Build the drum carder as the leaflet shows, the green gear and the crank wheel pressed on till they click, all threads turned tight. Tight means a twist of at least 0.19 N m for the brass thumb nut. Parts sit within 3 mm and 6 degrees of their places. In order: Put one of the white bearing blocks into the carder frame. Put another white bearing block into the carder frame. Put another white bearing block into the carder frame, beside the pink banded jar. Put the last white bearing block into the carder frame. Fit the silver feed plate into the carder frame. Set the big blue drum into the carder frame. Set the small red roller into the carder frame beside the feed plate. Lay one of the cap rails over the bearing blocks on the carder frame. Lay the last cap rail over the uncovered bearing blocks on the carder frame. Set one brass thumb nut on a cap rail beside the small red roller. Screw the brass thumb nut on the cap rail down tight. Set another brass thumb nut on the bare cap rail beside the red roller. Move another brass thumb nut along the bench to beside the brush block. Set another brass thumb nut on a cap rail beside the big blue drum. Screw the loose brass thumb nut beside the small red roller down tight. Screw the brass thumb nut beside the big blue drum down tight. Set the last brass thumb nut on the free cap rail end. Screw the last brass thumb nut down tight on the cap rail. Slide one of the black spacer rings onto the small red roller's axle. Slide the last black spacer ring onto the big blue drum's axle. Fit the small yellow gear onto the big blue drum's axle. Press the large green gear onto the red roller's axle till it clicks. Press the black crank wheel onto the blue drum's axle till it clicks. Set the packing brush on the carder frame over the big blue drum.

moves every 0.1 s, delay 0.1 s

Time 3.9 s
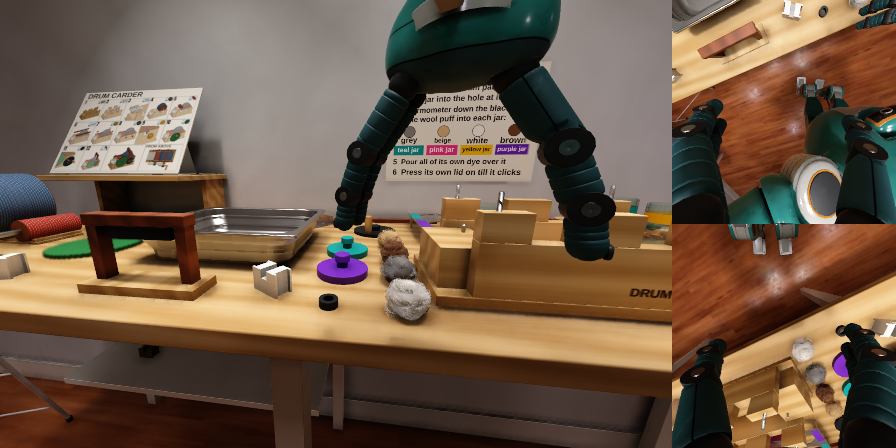C512 R517509298500600499415501553126t500425646i512574647m488574647e582466264 L450463298500600500585500447126t500575645i512426647m488426647e380428285 E532513

hold
R500495500 L499496499e499503509
R500485500501500499500e496492496 L498487498501500499500e499501517
R499476500502500499500e492486491 L498478497502500499500e498489509
R499475499e491482488 L499476498e497473492
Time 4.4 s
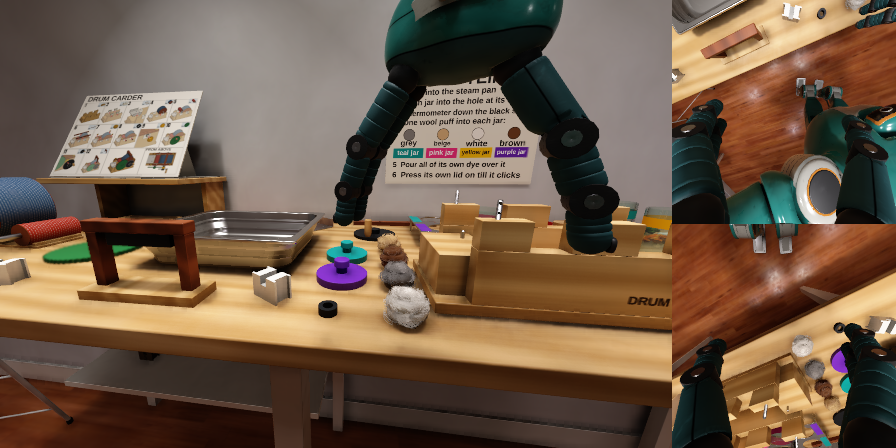C512 R516507297501600501415501553126t500425646i512574647m488574647e579469262 L449463296501600502585500447126t500575645i512426647m488426647e379433288 E532513

R500478499e491482486 L500479499500500500500e497464480
R501488500e491489485 L502486501499500500500e499463476
R501500501498500501500e494501490 L503496504498500501500e502475486
R500506501e497508497 L502503505e504491498
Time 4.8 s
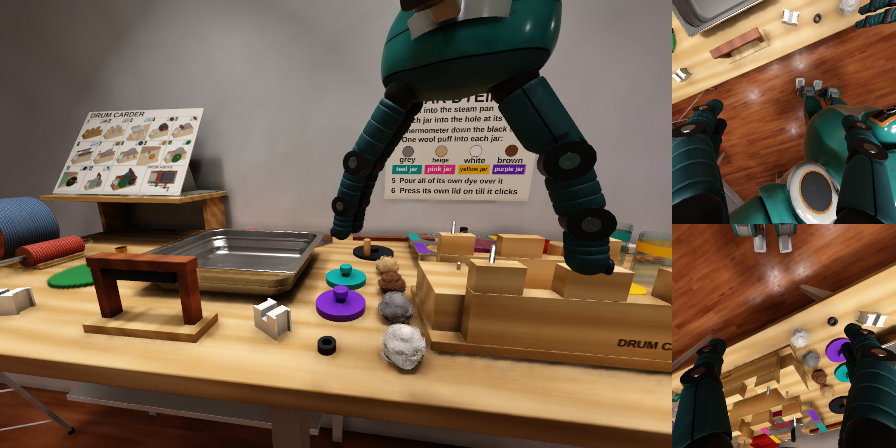C512 R516512297501600500415501553126t500425646i512574647m488574647e575473256 L449467297501600501585500447126t500575645i512426647m488426647e378428279 E532513

Le502503505
R500498501
hold
hold
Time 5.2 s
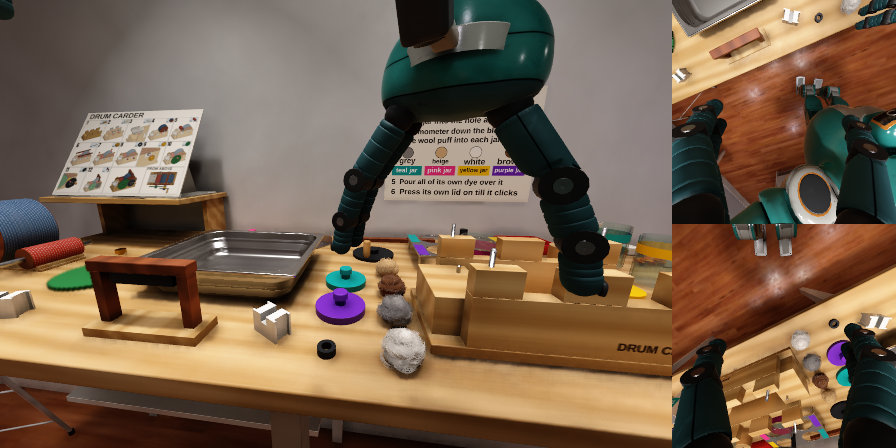C512 R516513297501600499415501553126t500425646i512574647m488574647e575475256 L449468297500600500585500447126t500575645i512426647m488426647e379429280 E532513

E487501
E462503
E428506
E396509
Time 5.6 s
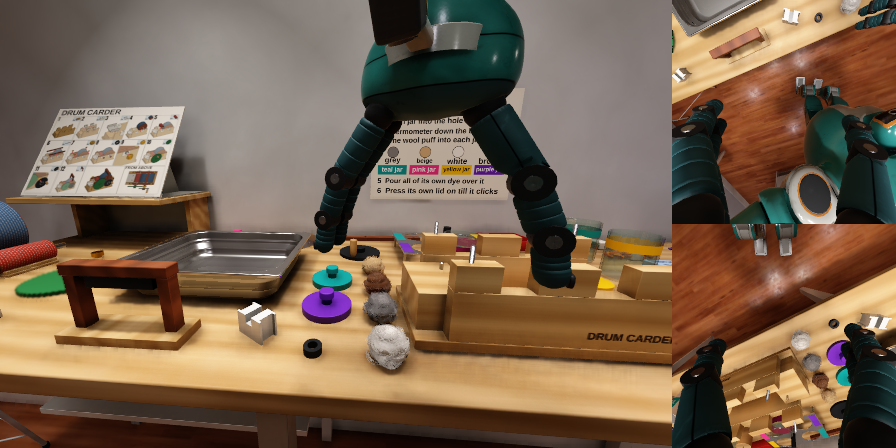C513 R504513299501600499407501537126t500425646i512574647m488574647e570475270 L438467287500600500593500464126t500575645i512426647m488426647e372428258 E521513

E372511
E363511
E368511
E387509
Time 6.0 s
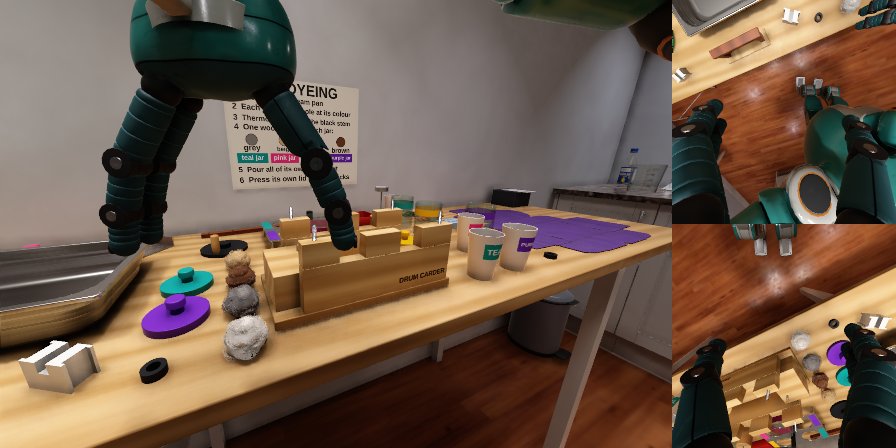C515 R472512294501600500401501488126t500425646i512574647m488574647e543474301 L419467252500600501599500513126t500575645i512426647m488426647e376428194 E492516

E418507
hold
hold
hold
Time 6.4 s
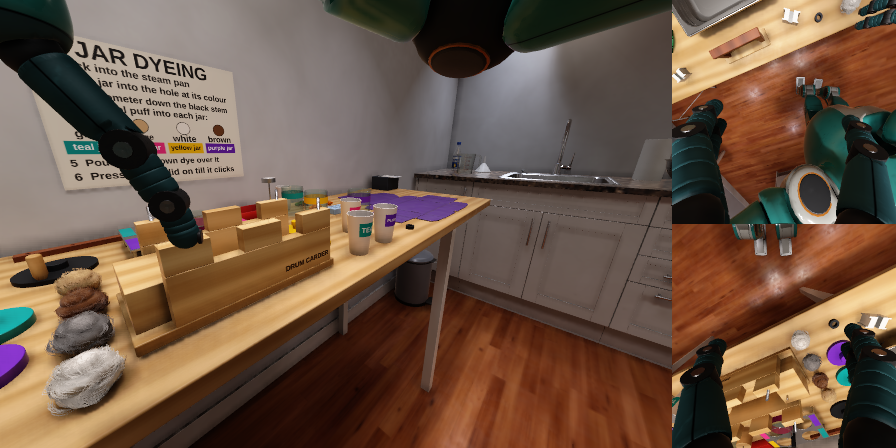C517 R456512285501600500408501461126t500425646i512574647m488574647e522473310 L417466230500600501592500540126t500575645i512426647m488426647e391427162 E476517

hold
hold
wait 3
L499500501500499499500
L496500503501498498500
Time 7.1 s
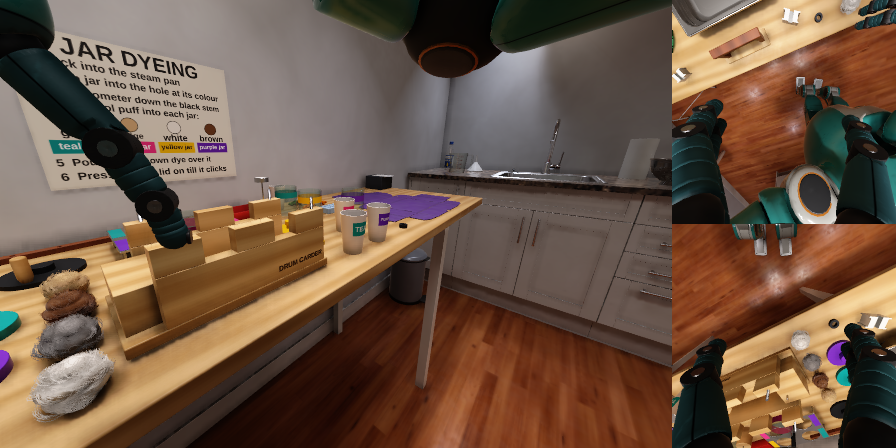C517 R455512285501600500408501460126t500425646i512574647m488574647e522473311 L417466230500600501591500541126t500575645i512426647m488426647e391427162 E476517

L492499505503496498500
L488499508504494497500e493509499
L484500510504492495500e492511499
L481501512505491494500e489515500
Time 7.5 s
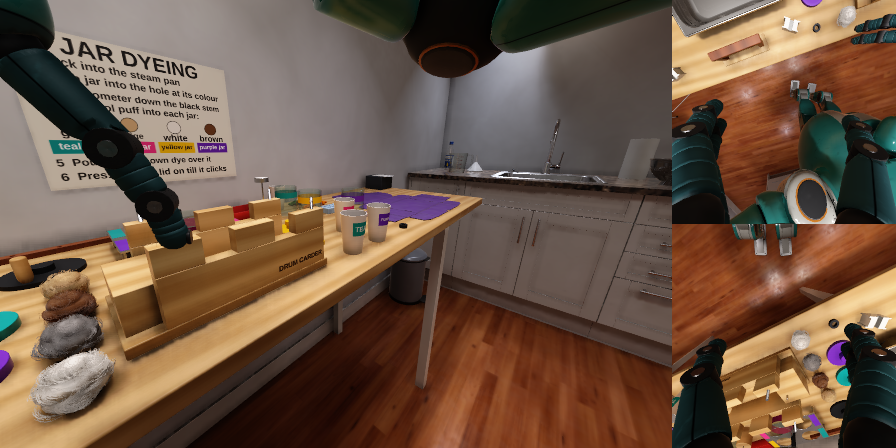C517 R455512285501600500408501460126t500425646i512574647m488574647e522473311 L411466233506600507586491550126t500575645i512426647m488426647e388431161 E476517

L479503515505489493500e486519503
L476504518505488492500e485521506
L474508520505488492500e485523508
L474510522504487491500e484524511
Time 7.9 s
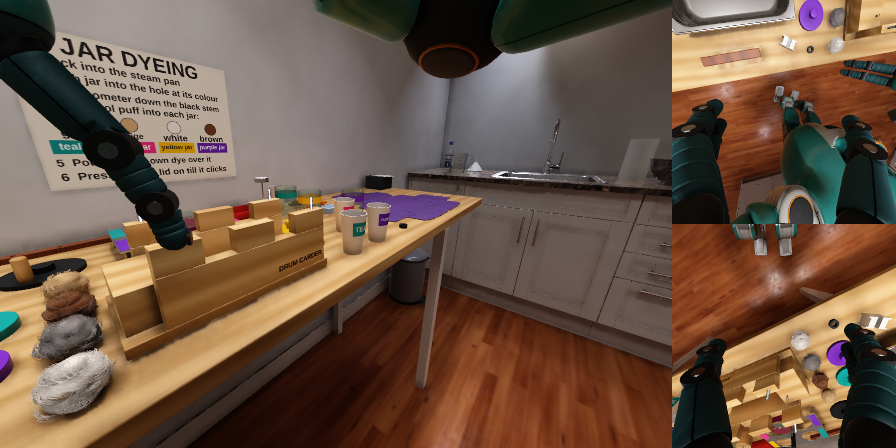C517 R455512284501600500408501460126t500425646i512574647m488574647e522473311 L402468240515598515576479562126t500575645i512426647m488426647e382440164 E476517

L474513525503487491500e484524516
R500500500 L475519528501487492500e484524520
L477522532499488492500e485522524
L480522534498488494500e487518529
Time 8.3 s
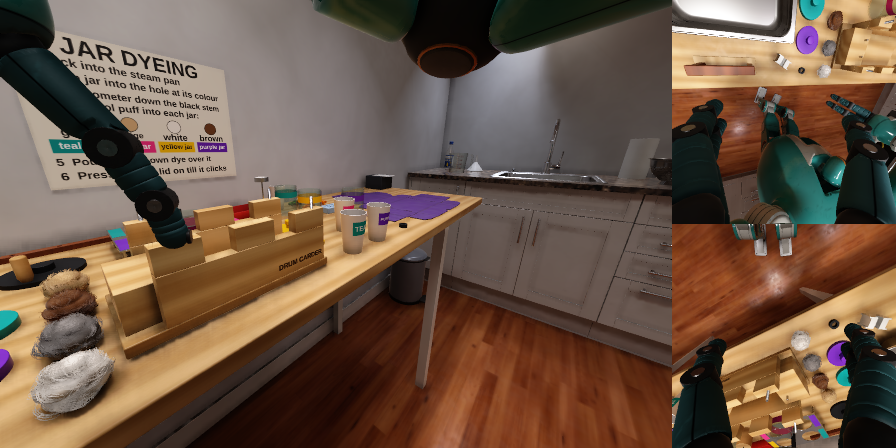C517 R455511284501600500408501460126t500425646i512574647m488574647e522473311 L392475252525595520559469574126t500575645i512426647m488426647e375450172 E476517

L483527536496488495500e489516531
L486528536495489497500e492513533
L489529537494491498500e494511536
L493525536494491501500e497506537
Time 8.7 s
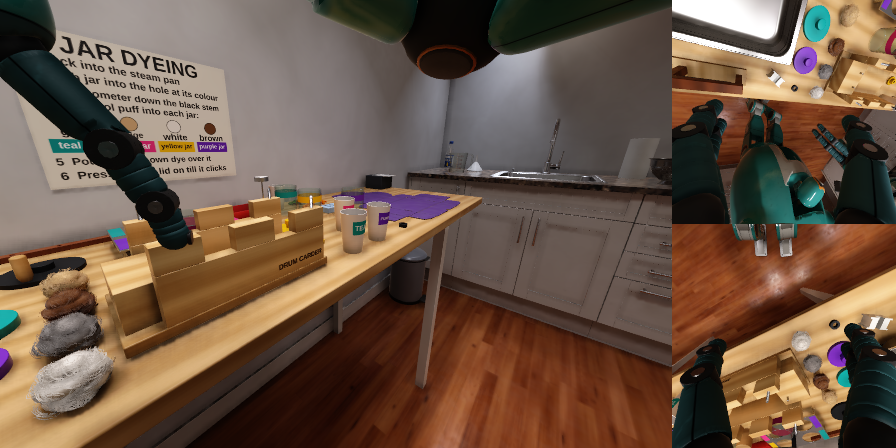C517 R455511284500600501408501460126t500425646i512574647m488574647e522473310 L386487268527595518545471585126t500575645i512426647m488426647e372457187 E476517

L496530535492492503500e499505539
L497524533493493505500e502500536
L497519530494493506500e504497533
L498519526494494507500e505497532
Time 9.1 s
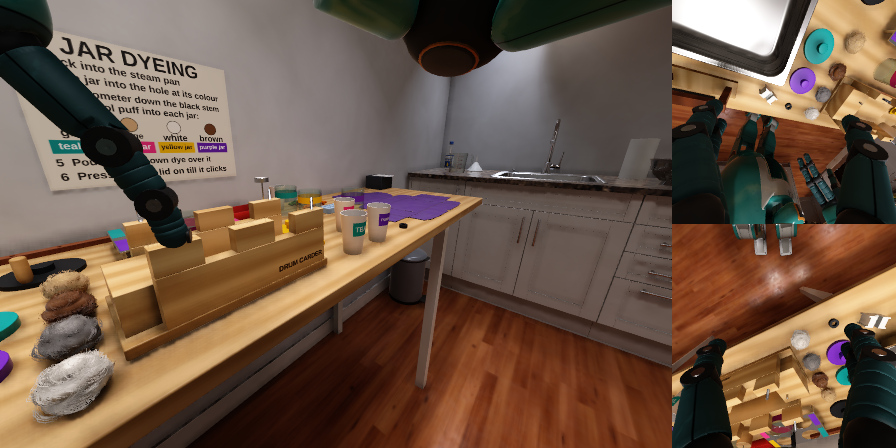C517 R455512284501600500408501460126t500425646i512574647m488574647e522473310 L384498282520597509536484592126t500575645i512426647m488426647e372457204 E476517

L498515523494495508500e506496529
L497510521495495509500e508492526
L497509517496496508500e508492521
L497506514498497508500e507493517
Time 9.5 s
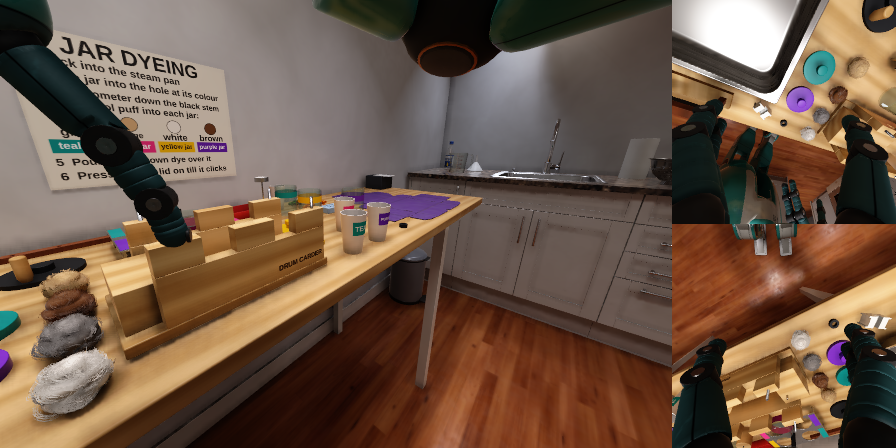C517 R455512284501600500408501460126t500425646i512574647m488574647e522473310 L382503291508600502531495595126t500575645i512426647m488426647e375455215 E476517

L498505511498497507500e505496513
L498502508498498505500e504496510
L498501505499499503500e503497506
hold
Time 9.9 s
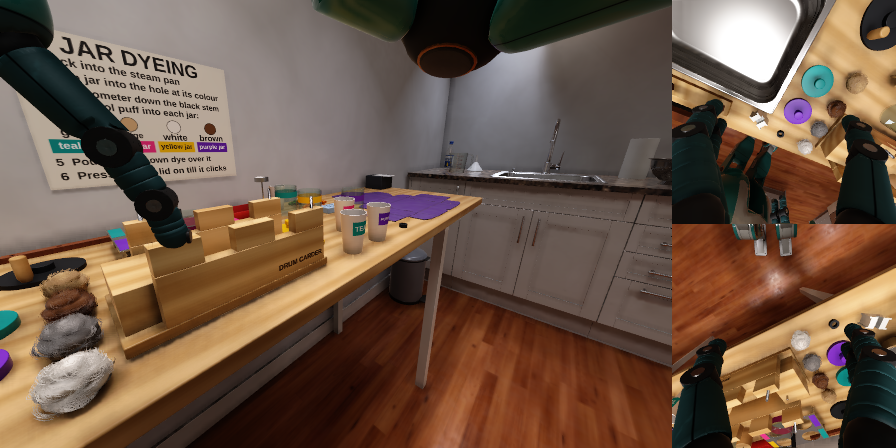C517 R455512284501600500408501460126t500425646i512574647m488574647e522473311 L381504295500600500529500596126t500575645i512426647m488426647e377453220 E476517

L500500500
hold
hold
Rt500501500i500499500m500499500 Lt500499500i500501500m500501500
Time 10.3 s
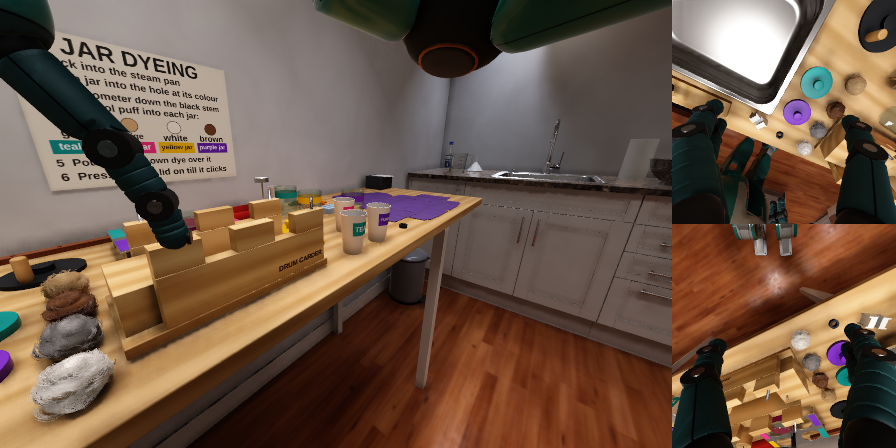C517 R455512284501600500408501460126t500425646i512574647m488574647e522473311 L381505295500600500528500596126t500575645i512426647m488426647e377453220 E476517

Rt500509500i500491500m500491500 Lt500491500i500509500m500509500
Rt500512500i500488500m500488500e502494501 Lt500488500i500512500m500512500
Rt500511500i500489500m500489500 Lt500489500i500511500m500511500
Rt500508499i500490499m500490499 Lt500491500i500511500m500511500
Rt500507500i500489500m500489500 Lt500493500i500511500m500511500
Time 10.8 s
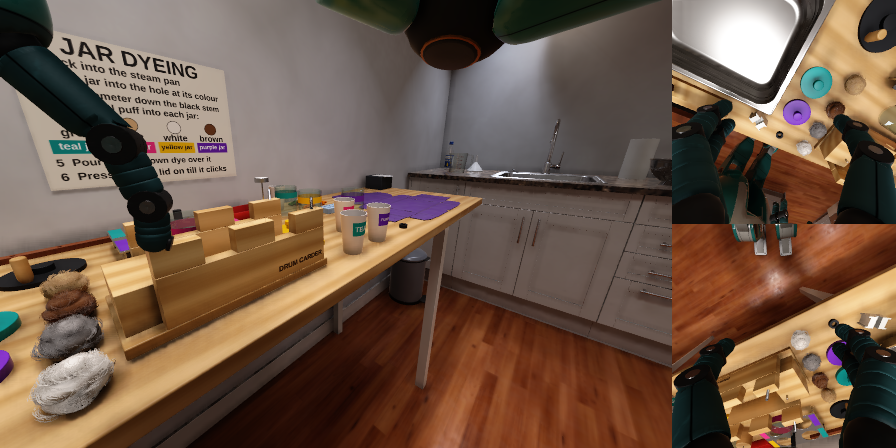C517 R455512284501600500408501460107t500437646i512561647m488561647e522472311 L381505295500600500528500596108t500563646i512438647m488438647e377453220 E476517

Rt500506500i500489500m500489500 Lt500494500i500511500m500511500
Rt500506500i500488500m500488500 Lt500494500i500511500m500511500
Rt500507500i500489500m500489500 Lt500494500i500511500m500511500
Rt500507500i500489500m500489500 Lt500493500i500511500m500511500 B500501502
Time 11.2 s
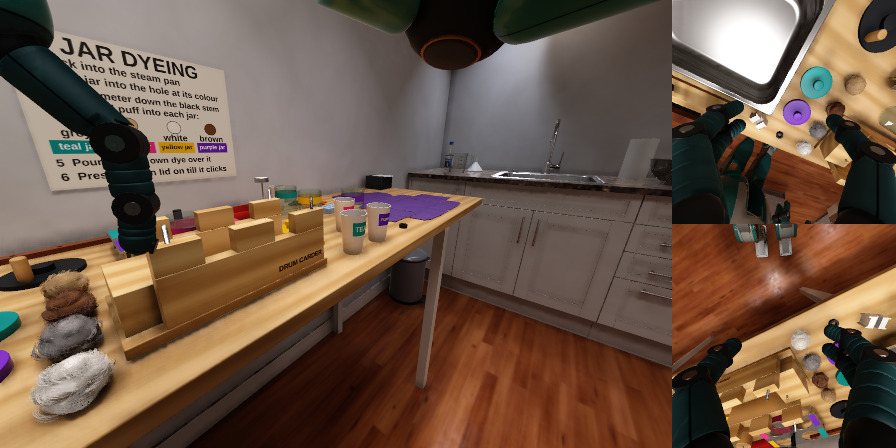C517 R455512284501600500408501460086t500445646i512548647m488548647e522472311 L381505295500600500528500596087t500555646i512451647m488451647e377453220 E476517

Rt500508500i500488500m500488500 Lt500492500i500511500m500511500 B500505512
Rt500509500i500495500m500495500 Lt500491500i500512500m500512500 B499511528
Rt500509500i500495500m500495500 Lt500491500i500512500m500512500 B498517545
Rt500509500i500497500m500497500 Lt500491500i500505500m500505500 B497522557
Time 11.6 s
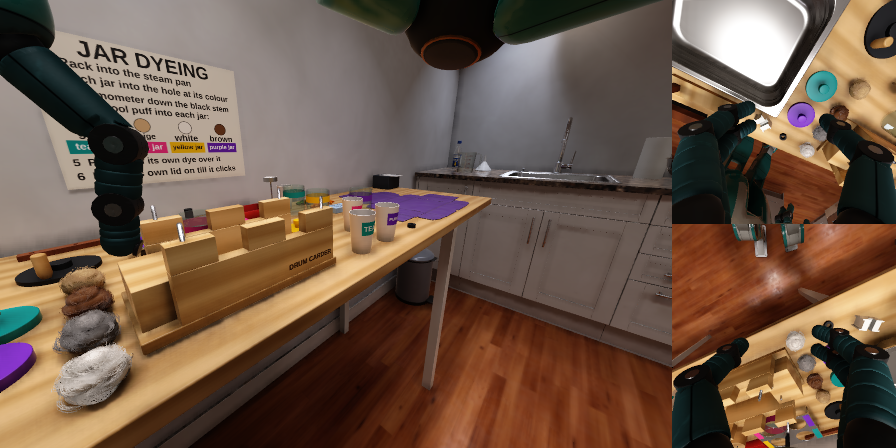C517 R455512285501600500408500460066t500454646i512537647m488537647e519472310 L381505295500600500529500596065t500546646i512464647m488464647e376453217 E476517

Rt500509500 Lt500491500i500505500m500505500 B497525566
Rt500508499i500492499m500492499 Lt500489500 B497527569
Rt500501500i500499500m500499500 Lt500493498i500508498m500508498 B497527569
Rt500502500 Lt500498500i500501500m500501500 B497524564
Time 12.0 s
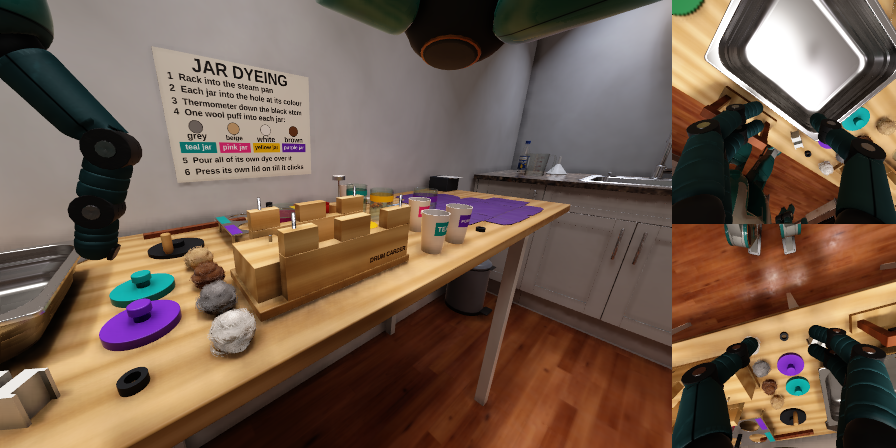C517 R455512284501600500408501460051t500464645i512532647m488532647e518472310 L381505295500600500528500596048t500535646i512470647m488470647e376453216 E476517

Ri500502500m500502500 Lt500494499i500504499m500504499 B497520554
Lt500480495i500512497m500512497 B498516542
Lt500497500i500498500m500498500 B499510526
B500504511
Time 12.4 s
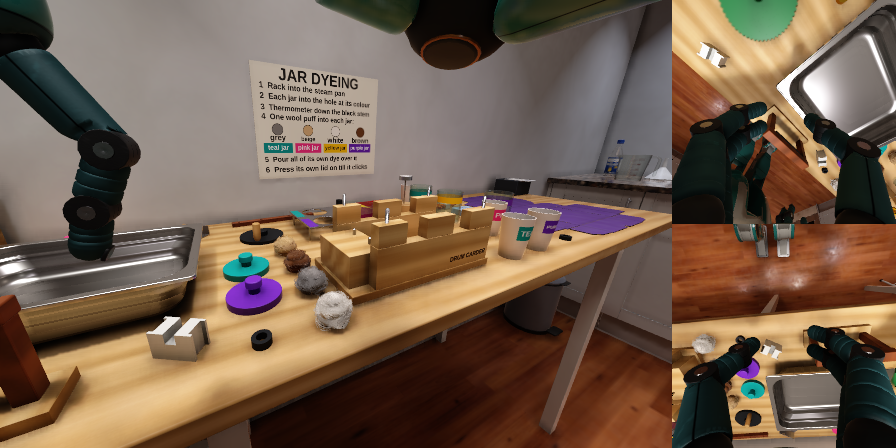C517 R455512284501600500408501460052t500465646i512534647m488534647e521472311 L381505295500600501529499596028t500523643i512478645m488478645e377453219 E476517

hold
hold
hold
hold
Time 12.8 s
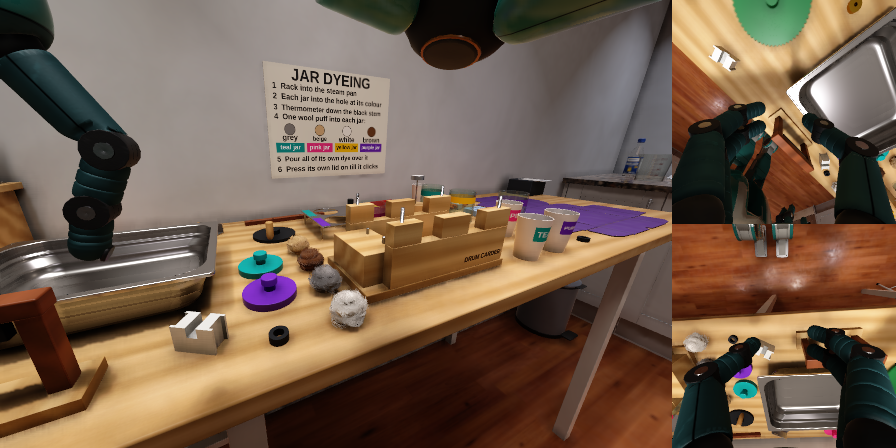C517 R455512285501600500408501460052t500465646i512534647m488534647e522472311 L381505295500600500529500596041t500529645i512471646m488471646e377453220 E476517

hold
hold
hold
E502500
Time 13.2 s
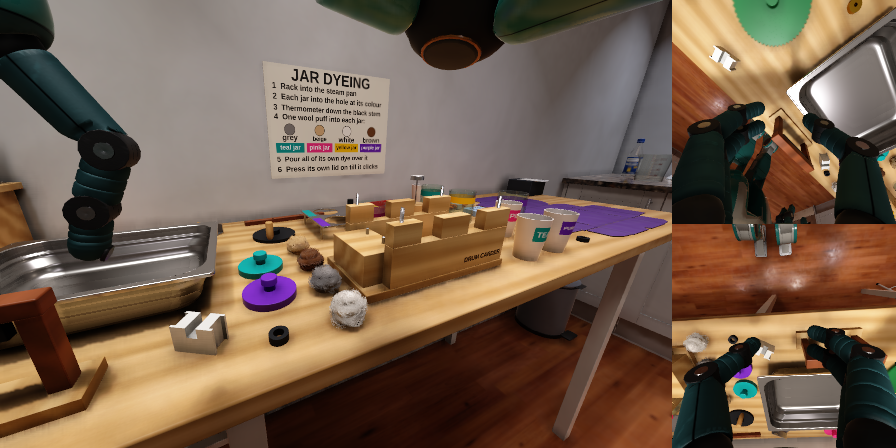C517 R455512284501600500408501460052t500465646i512534647m488534647e522472311 L381505295500600500528500596041t500530645i512471646m488471646e377453220 E476517

E519500
E548500
E583500
E612500
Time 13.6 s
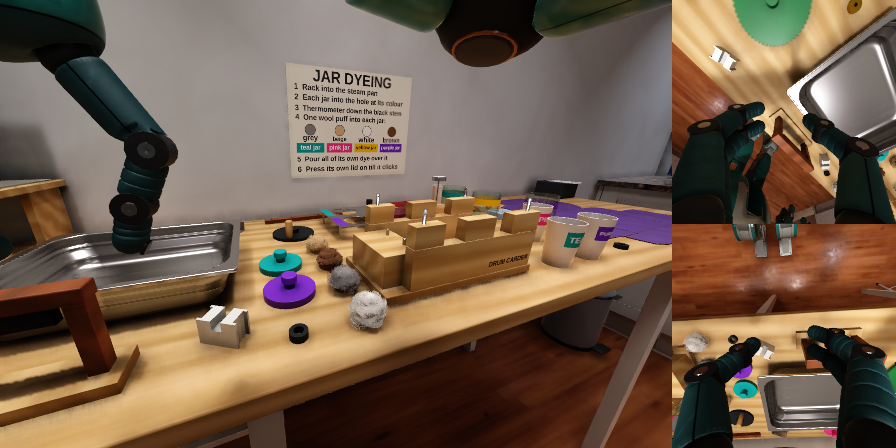C517 R464512291501600500403501475052t500465646i512534647m488534647e534472306 L393505313500600500544500590041t500530645i512471646m488471646e377453240 E485517

E631500
E635500
E624500
E599500
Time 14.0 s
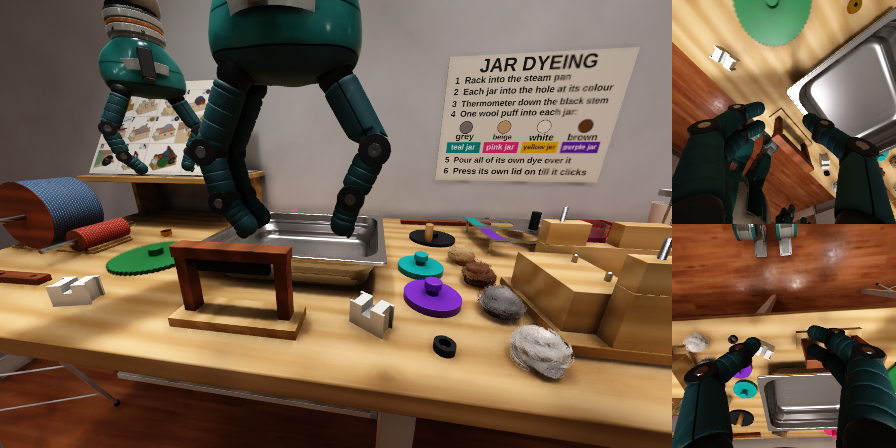C517 R500512299501600500405501530052t500465646i512534647m488534647e567472275 L451505356500600500585500553041t500530645i512471646m488471646e399453302 E517517

E563500
hold
hold
hold
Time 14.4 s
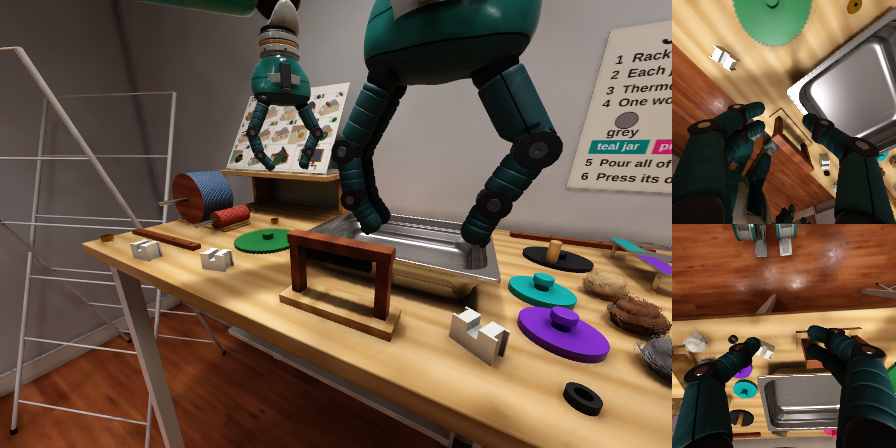C517 R514512297501600499413501550052t500465646i512534647m488534647e575472259 L478505363500600500594500534041t500530645i512471646m488471646e416453322 E529517

hold
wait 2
L478504503500493500500
L456508506499486500500
L446510507499484500500
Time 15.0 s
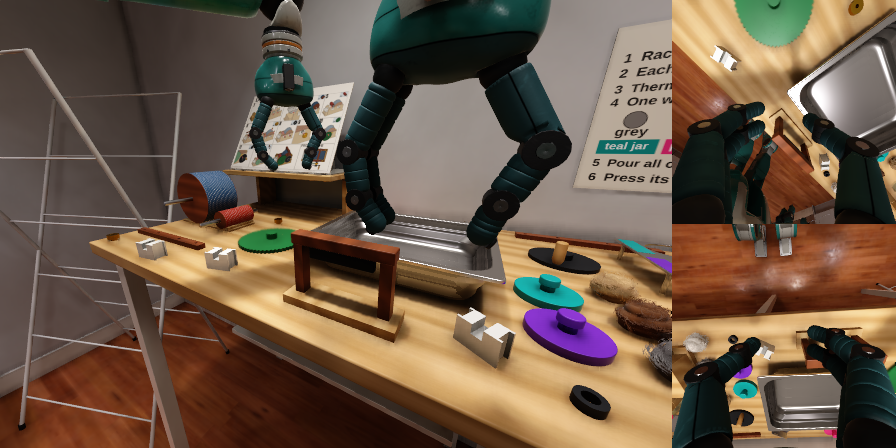C517 R514512297500600499414501550052t500465646i512534647m488534647e575472259 L472506364500600500592500540042t500530645i512471646m488471646e409453320 E530517

L447510507499484500500
L448510508500484501500
L448510508500484501500
L447510507499484501500
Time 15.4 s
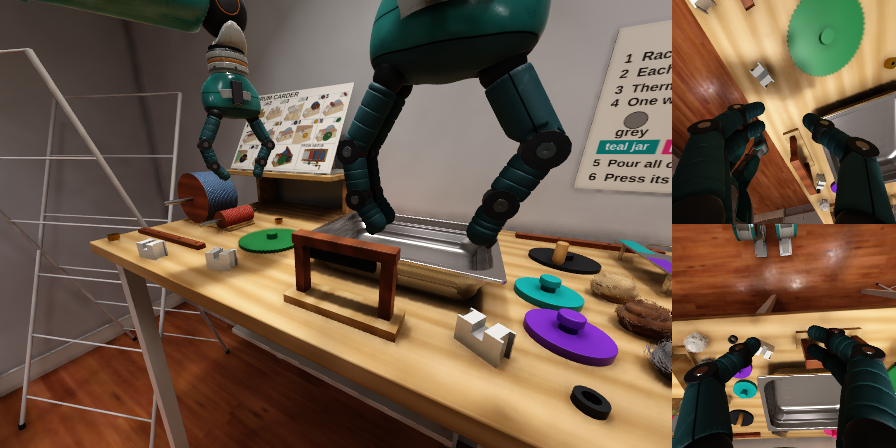C517 R514512297501600499414501550052t500465646i512534647m488534647e575472259 L450510367500600499579501561042t500530645i512471646m488471646e396454314 E530517

L447510507499484500500
L448510508500484500500
L448510508500484501500
L450511507499484501500
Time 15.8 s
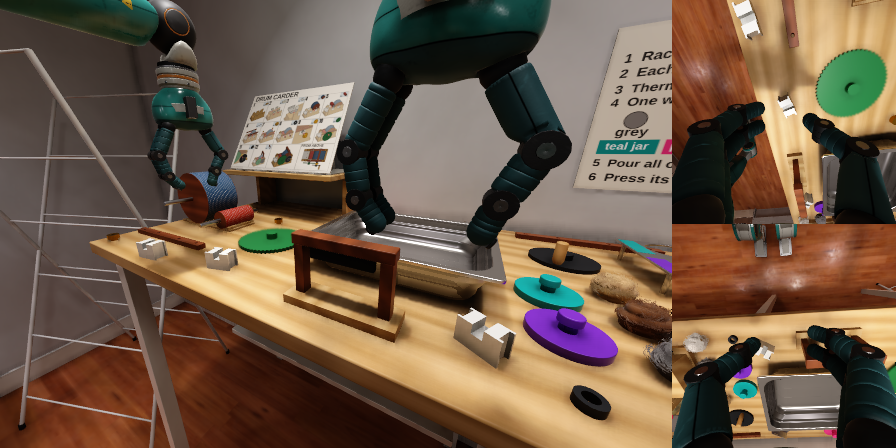C517 R514512297501600499414501550052t500465646i512534647m488534647e575472259 L427515370500600498562501578042t500530645i512471646m488471646e387454307 E530517

L451513507499485501500
L455516507500486501500
L460520506500487501500
L472530504500489501500
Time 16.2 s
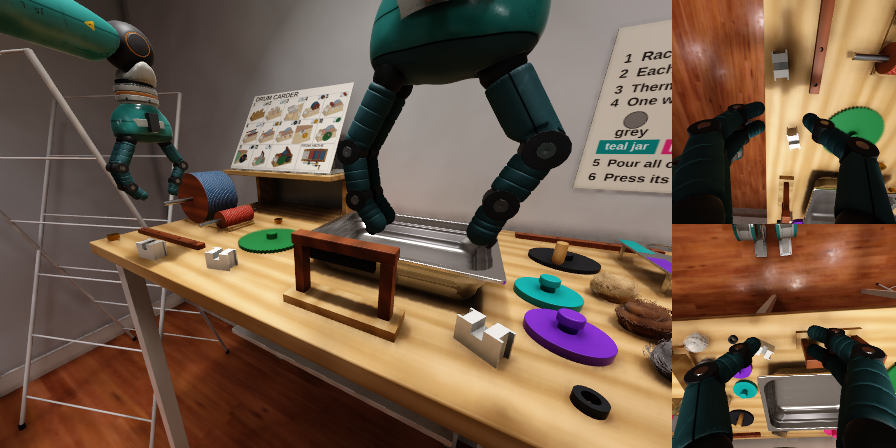C517 R514512297501600499414501550052t500465646i512534647m488534647e575472259 L404522374499600497542503591042t500530645i512471646m488471646e383456304 E530517

L484538503500493500500e501507503
L494533501
L499521501
L501511500
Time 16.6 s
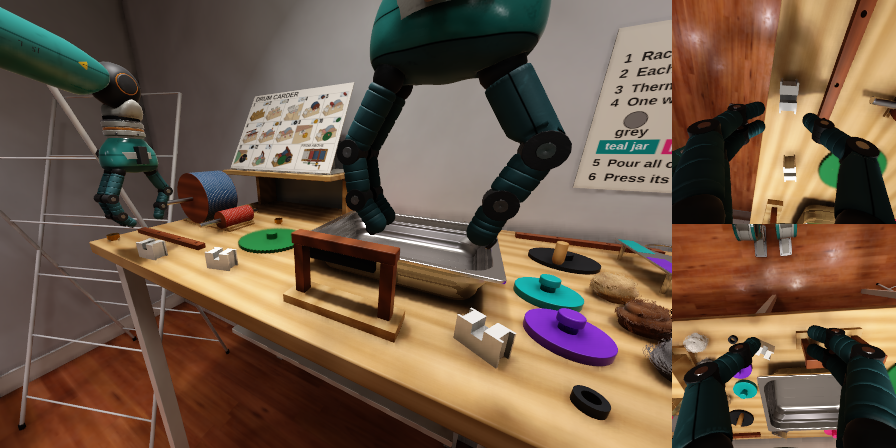C517 R514512297501600499414501550052t500465646i512534647m488534647e575472259 L400535374499600497536503593042t500530645i512471646m488471646e383459305 E530517

L500505500
hold
hold
hold
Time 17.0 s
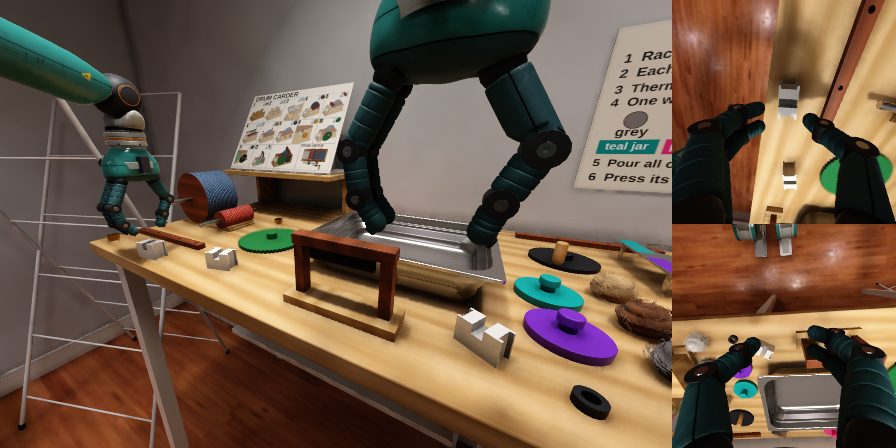C517 R514512297501600499414501550052t500465646i512534647m488534647e575472259 L400536374499600497536503593042t500530645i512471646m488471646e383459306 E530517

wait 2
L499509502
L498518504
L498522504
L498520503
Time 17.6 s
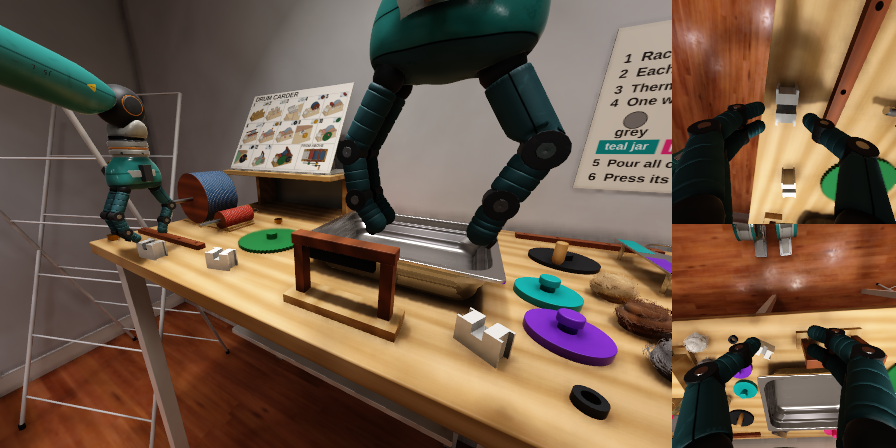C517 R514512297501600499414501550052t500465646i512534647m488534647e575472259 L399543375499600497536503593042t500530645i512471646m488471646e385462307 E530517

L499520501
L499518500
L500511500
hold
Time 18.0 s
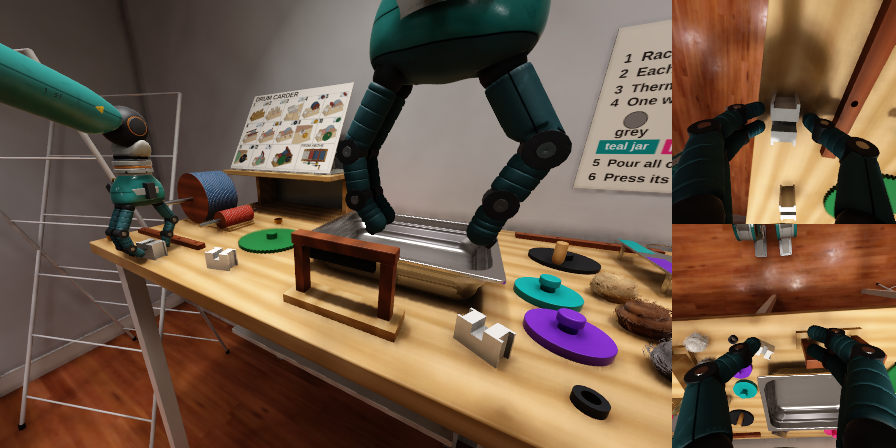C517 R514512297501600499414501550052t500465646i512534647m488534647e575472259 L399550376499600497536503593042t500530645i512471646m488471646e386465309 E530517

hold
L500500500
Lt500496500i500504500m500504500
Lt500495500
Li500504500m500504500
Lt500495500i500504500m500504500
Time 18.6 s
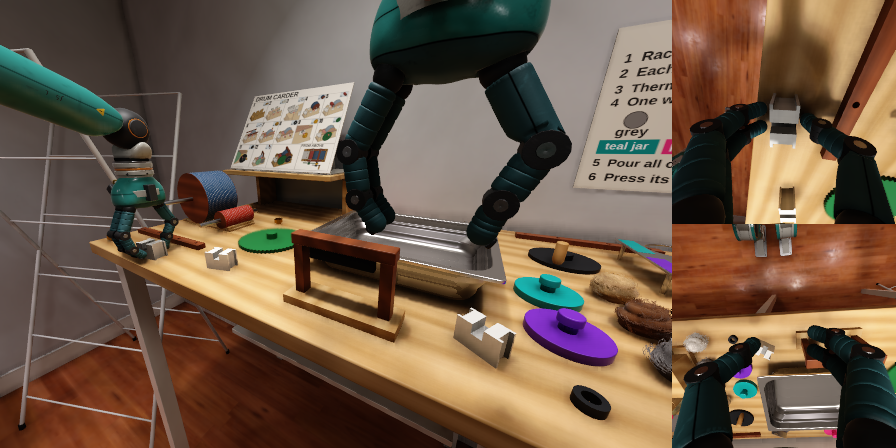C517 R514512297501600499414501550052t500465646i512534647m488534647e575472259 L399550376499600497536503593034t500525645i512474646m488474646e386465309 E530517

Lt500495500i500504500m500504500
Lt500495500i500504500m500504500
Lt500495500i500504500m500504500
Lt500495500i500504500m500504500
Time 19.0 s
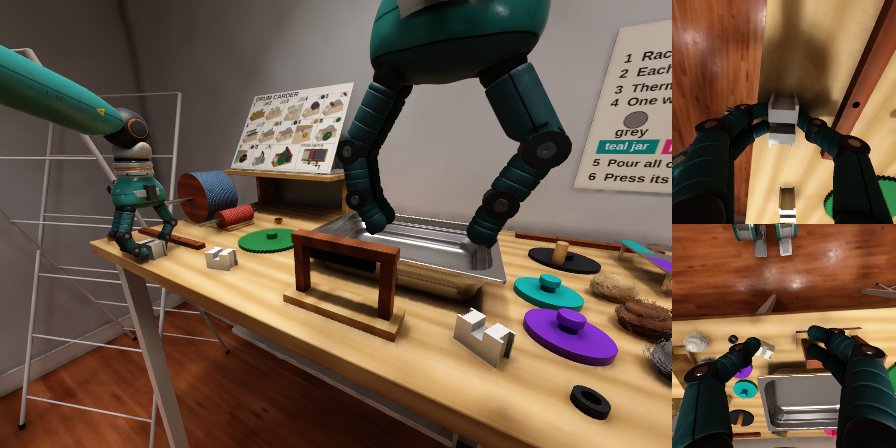C517 R514512297501600499414501550052t500465646i512534647m488534647e575472259 L399550376499600497536503593025t500520646i512479647m488479647e386465309 E530517

Lt500499500i500501500m500500501
Lt500488495i500508497m500508497
Lt500477489i500517493m500518493
Lt500470483i500524490m500524489
Lt500471485
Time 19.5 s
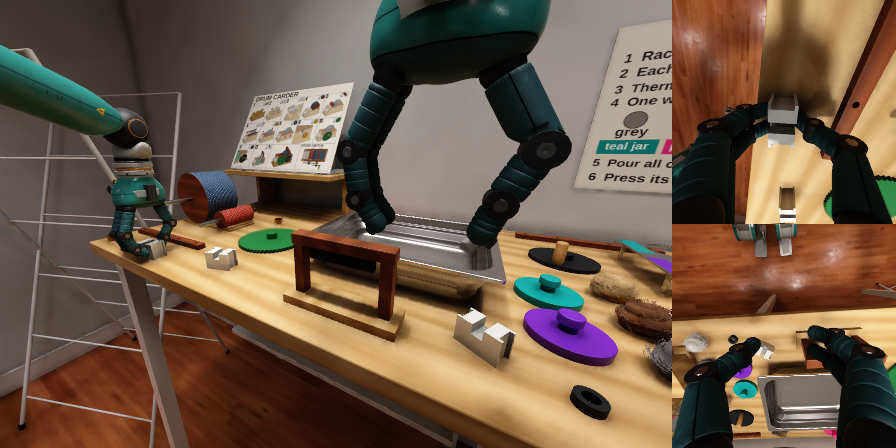C517 R514512297501600499414501550052t500465646i512534647m488534647e575472259 L399550376499600497536503593021t500518645i512480646m488480646e386465309 E530517

Lm500524491
Li500524491
hold
hold
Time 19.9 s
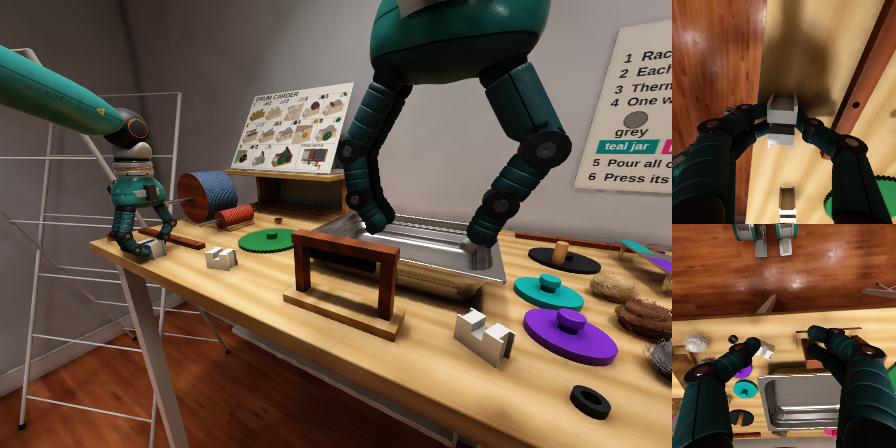C517 R514512297501600499414501550052t500465646i512534647m488534647e575472259 L399550376499600497536503593021t500518644i512480646m488480646e386465309 E530517

R513503507503486499500t500501500i500499500m500499500e512487494 L500485500
R527506514506472498500t500513497i500491498m500491498e523477487 L500470500
R533507516507466497500t500504500i500497500m500497500e524484485 L501458499
R532508517507466496500t500512497i500491498m500491498e521497486 L502454499
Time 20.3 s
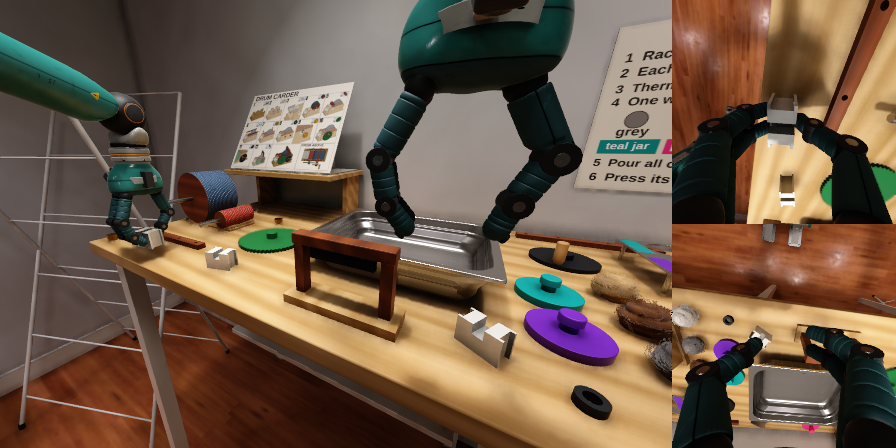C517 R523514302502600507402501520039t500472644i512529646m488529646e582466255 L399539376499600497536503593021t500518644i512480646m488480646e384460307 E530517

R530510516507467495500t500525491i500480495m500480495 L506455498
R529513516507467495500t500498501i500500501m500500501 L512459497
R526516514506469494500 L519465495
R523520512506472494500i500511503m500511503 L526469493
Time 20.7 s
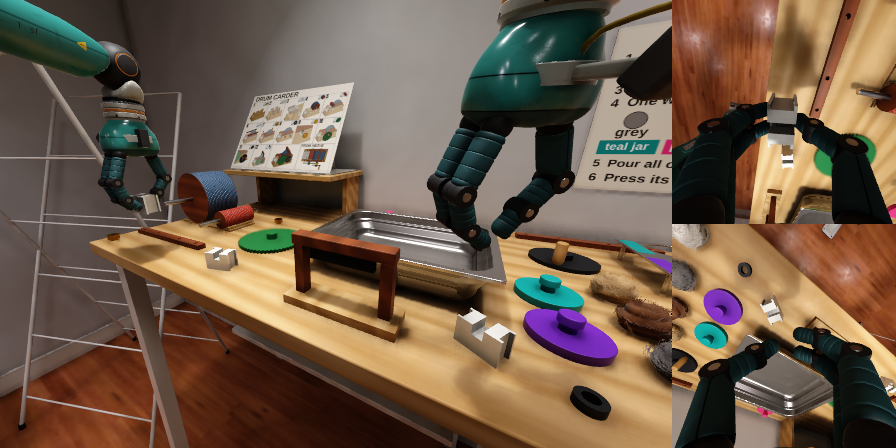C517 R536519309504598518404508473029t500478644i512523646m488523646e590469249 L404521374499600497536503593021t500518644i512480646m488480646e383455305 E530517

R515531508505479495500e511522491 L534475491
R507540504503486497500 L540481490500500500500
R502534501t500499500 L545485489
R501521501501498499500 L547486489
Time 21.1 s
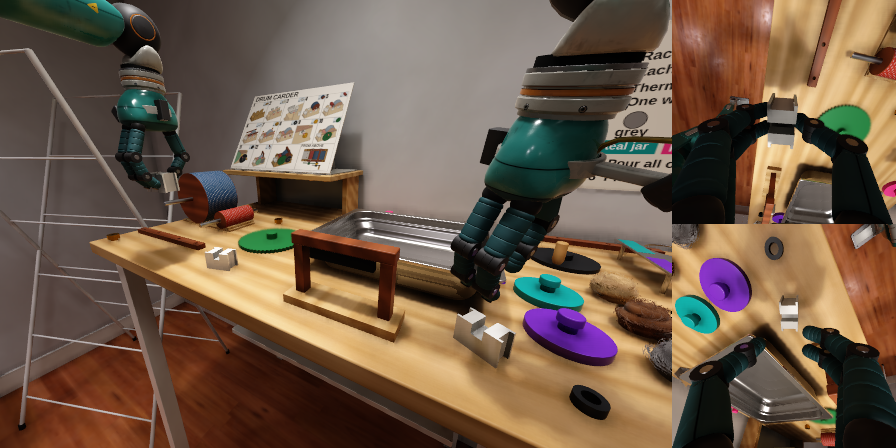C517 R540533311504597523413514452041t500471646i512528646m488528646e593478247 L421512370499600498536502593021t500518644i512480646m488480646e385453306 E530517

R500510500 L548488488500500500500
R500505500 L549488488e516496511
L548488488e519493512
L545488489500500500500e519496512
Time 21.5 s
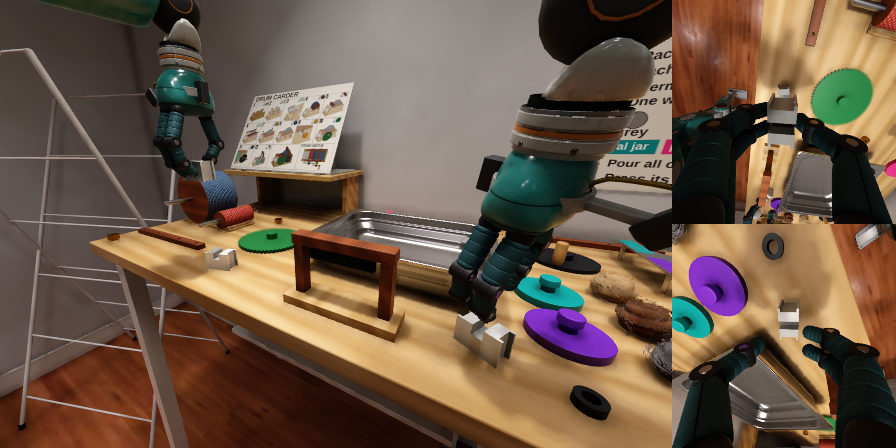C517 R540536311504597524414515452041t500470646i512528646m488528646e592479246 L442507365499600498536502593021t500518644i512480646m488480646e392451310 E530517

L528493493
L510497498
R499499500
hold
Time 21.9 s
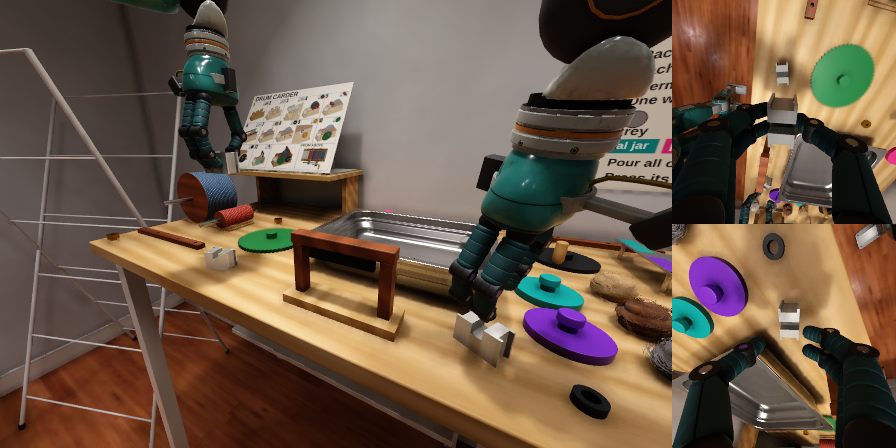C517 R540536311504597523413515452041t500470646i512528646m488528646e593479247 L449505363499600499536502593021t500518644i512480646m488480646e396451313 E530517

hold
hold
R500478499 Li500524490m500524489
R502457497
R510455490499501500500
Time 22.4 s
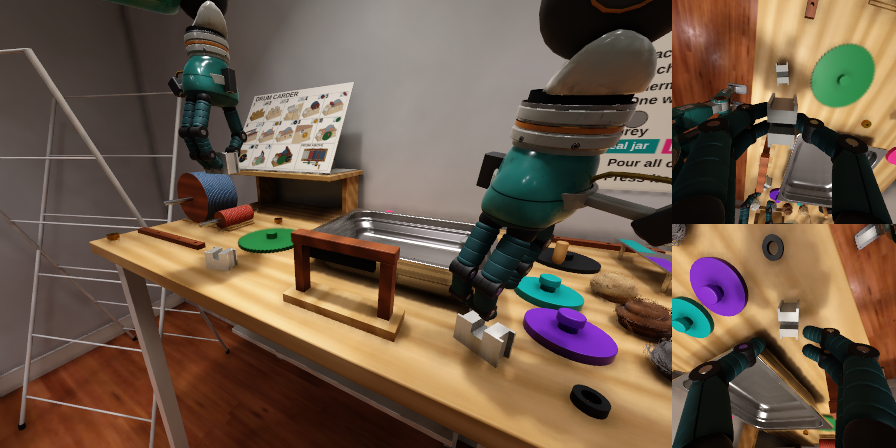C517 R540530311504597524413515452041t500470646i512528646m488528646e593474246 L449505363499600498536502593021t500518644i512480646m488480646e395451312 E530517

R520469481498502501500
R528478474498502501500
R532483470498502501500
R535487467498503501500
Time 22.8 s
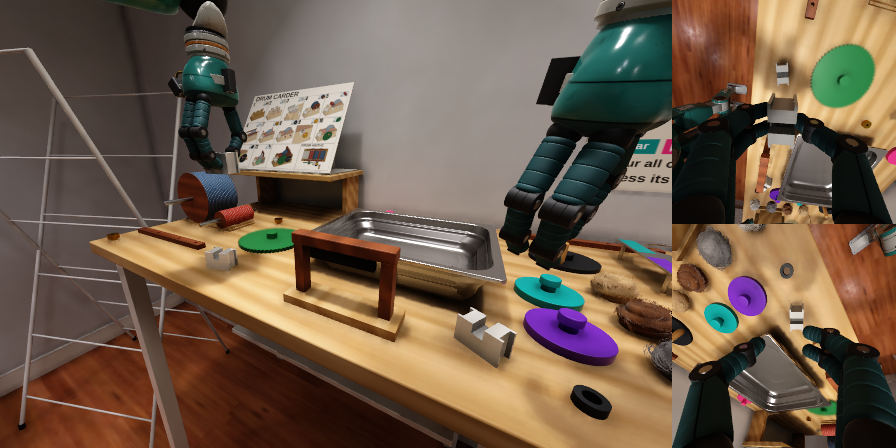C517 R549517302504598522412513454041t500470646i512528646m488528646e602469237 L449505363499600498536502593021t500518644i512480646m488480646e395451313 E530517

R537490464498503501500
R539492463498503501500e526491454
R540492463497503501500
R540492463497503501500
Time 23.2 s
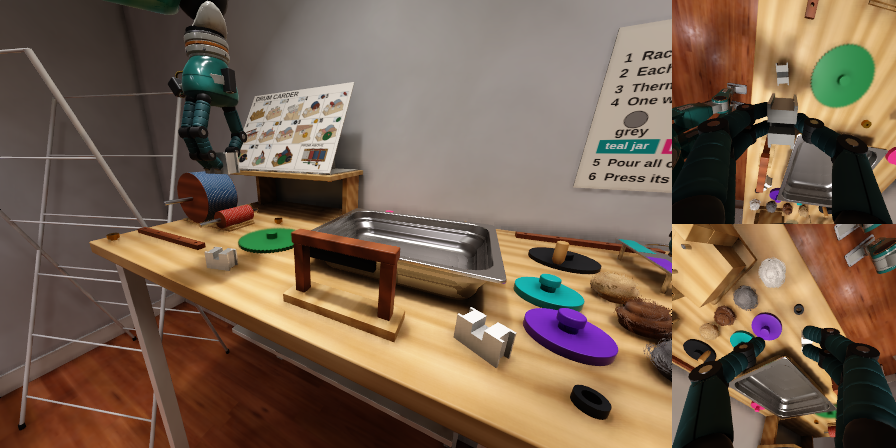C517 R565512287503598519410511458041t500470646i512528646m488528646e613465217 L449505363499600498536502593021t500518644i512480646m488480646e395451313 E530517

R539493463498503500500
R539492463498503500500
R539492463497503501500
R539492463497503501500
